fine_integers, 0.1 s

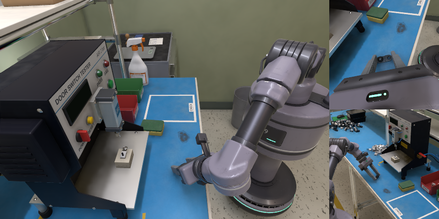R 595 -89 24, -13 -68 -72, -98 19 0, 49. Camera 887 203 584, -49 -62 -61, -76 65 -5
59507,-8874,2380,15746,-19030,6373,4863

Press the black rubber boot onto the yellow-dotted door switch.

60356,-9489,4532,16870,-18102,6806,3865
